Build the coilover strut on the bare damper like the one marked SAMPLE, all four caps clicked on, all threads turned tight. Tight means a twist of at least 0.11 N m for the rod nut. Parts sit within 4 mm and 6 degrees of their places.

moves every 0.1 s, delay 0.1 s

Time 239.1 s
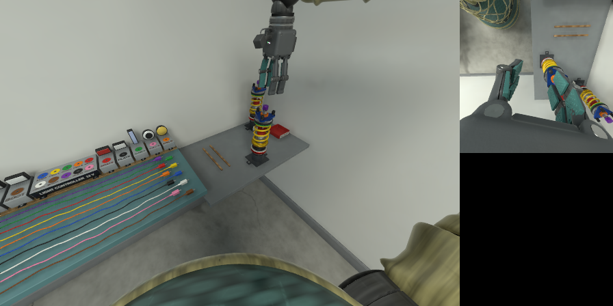C542 R534545383500600500470500595060e627490308

hold
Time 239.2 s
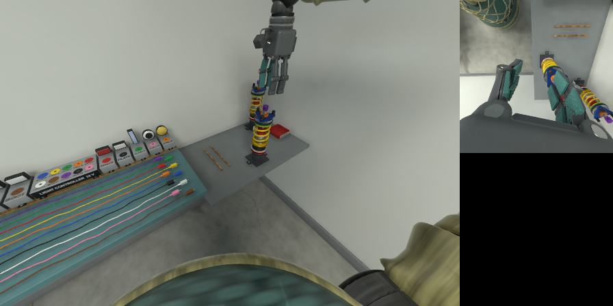C542 R534545383500600500470500595060e627490308

done
